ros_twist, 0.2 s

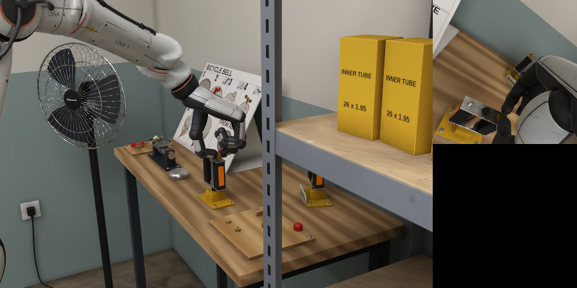R 710 64 122, 0 0 -100, 85 -52 0, 0, tips 24 50 154, 26 79 157, 9 64 104, -14 58 94, -31 57 84. Camera -137 -647 506, 73 62 -30, 64 -77 -4

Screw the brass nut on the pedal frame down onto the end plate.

twist: {linear: {x: 0.000, y: 0.000, z: 0.000}, angular: {x: 0.00, y: 0.00, z: 0.00}}
gripper: {position: 0.006}
thumb: {thumb_x: -0.004, thumb_y: -0.030, thumb_z: 0.004}
index: {index_x: -0.005, index_y: 0.029, index_z: 0.004}
middle: {middle_x: 0.000, middle_y: 0.000, middle_z: 0.000}
ring: {ring_x: 0.000, ring_y: 0.000, ring_z: 0.000}
little: {little_x: 0.000, little_y: 0.000, little_z: 0.000}
